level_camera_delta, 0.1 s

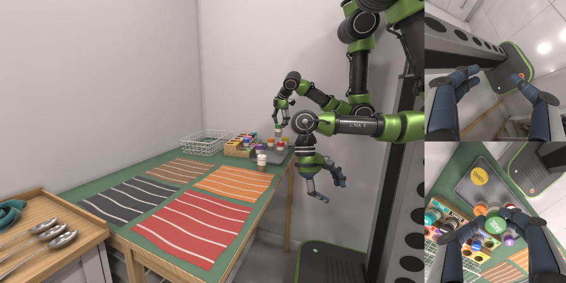R 363 188 1060, 0 100 0, 36 0 -93, 27, tips 0 -24 145, 12 14 146, -12 24 147. L 368 319 568, 63 77 -8, -75 58 -33, 53, tips 0 35 146, 12 -34 146, -12 -34 146. Base. Camera 1127, -1 25 97, 100 4 0

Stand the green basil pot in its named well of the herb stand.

R442498491500507500485t500507498i500496499m500491497 L500500500500500500501t500500500i500500500m500500500
